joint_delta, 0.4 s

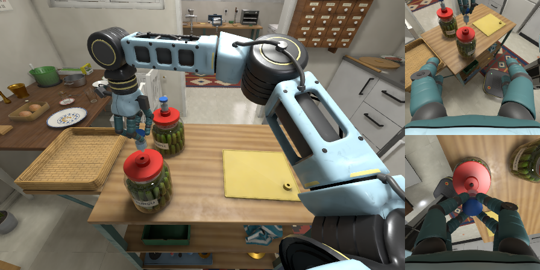R joints 115 19 -104 73 115 -90 101, 531 -56 338, 0 1 -100, 65 -76 -1, 10, tips 20 -13 130, 19 13 130, -19 14 130, -19 -14 130. L joints 28 69 10 111 -56 94 -125, 405 286 426, 19 -77 -60, -96 -26 3, 112, tips 19 66 131, 19 -66 131, -19 -66 131, -19 66 131. Torso joints 761. Base. Head -31 41. Camera 128 -20 651, 64 -40 -66, -52 -86 2

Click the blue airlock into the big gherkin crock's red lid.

R477470483476493521500490t498508497i501485493m501486494r501515493 L494498505501499500499500 T502 B500500500
